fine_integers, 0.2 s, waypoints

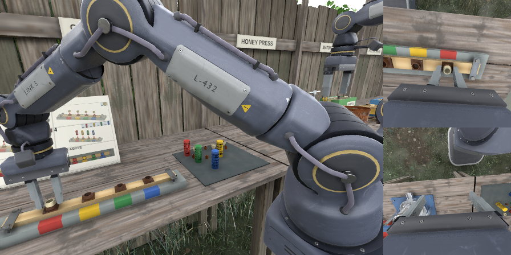R 279 -280 265, 0 0 -100, 0 100 0, 110. L 420 640 55, -1 0 -100, 0 100 0, 28. Base. Camera -71 500 339, 85 -44 -28, -47 -88 -3
27934,-28010,26527,-15,-31400,12,11000,42034,64018,5522,-18,-31342,30,2833,0,0,0

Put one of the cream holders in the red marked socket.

27910,-28034,26524,-14,-31406,-8,11000,42043,64021,5663,-17,-31342,36,3433,-15,2,0
